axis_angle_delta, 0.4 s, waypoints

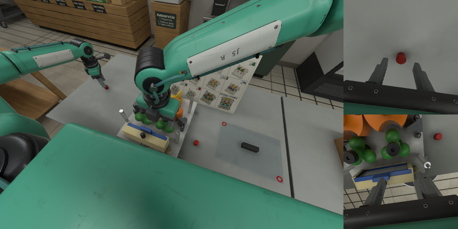R 302 126 1023, 0 0 -100, -7 -100 0, 63. L 525 611 872, 0 0 -100, -77 -64 0, 52. Base. Camera 120 26 1388, 51 17 -84, 32 -95 0

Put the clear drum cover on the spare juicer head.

right position: 2.5 -9.8 -0.8; rotation: 0.07 1.00 0.03 0.2; gripper: 7.3
left position: 0.0 0.0 0.0
base: 0.0 0.0 0.0
